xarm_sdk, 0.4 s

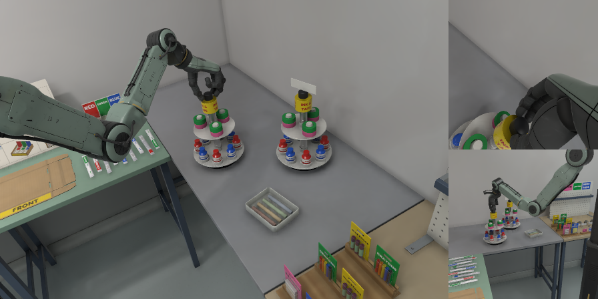R 757 21 286, -1 0 -100, 89 -46 -1, 32, tips 19 30 148, 31 81 149, 8 82 150, -14 51 73. Base. Camera -107 -656 893, 63 47 -62, 50 -85 -14
arm.set_servo_cartesian([757.4, 21.0, 285.7, -179.6, 0.3, 62.6])
arm.set_gripper_position(239)
arm.move_thumb(19.3, 30.3, 148.4)
arm.move_index(31.1, 81.3, 149.3)
arm.move_middle(8.1, 82.1, 149.6)
arm.move_ring(-13.5, 50.5, 73.5)
base.move(0.0, 0.0, 0.0)

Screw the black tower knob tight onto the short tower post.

arm.set_servo_cartesian([758.3, 20.8, 285.1, -179.9, -0.1, 96.5])
arm.set_gripper_position(238)
arm.move_thumb(19.2, 29.6, 148.4)
arm.move_index(31.1, 81.7, 149.3)
arm.move_middle(8.1, 82.5, 149.6)
arm.move_ring(-13.5, 48.0, 79.3)
base.move(0.2, 0.0, 0.0)
